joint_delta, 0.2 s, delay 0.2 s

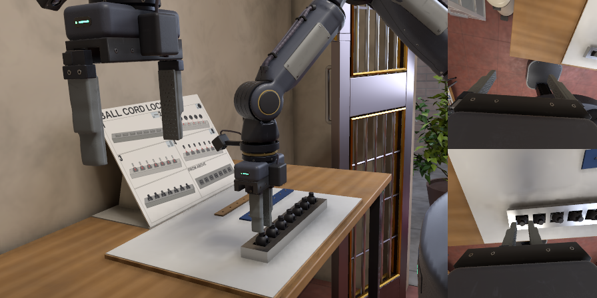R joints -18 49 8 99 -35 45 56, 447 -27 71, 0 0 -100, -8 -100 -1, 23. L joints -4 9 -14 92 -18 77 -6, 418 342 297, 0 0 -100, 0 -100 0, 110. Torso joints 507. Camera 151 675 369, 45 -87 -20, -89 -45 -5

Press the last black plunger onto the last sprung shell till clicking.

R517378524550538567458527
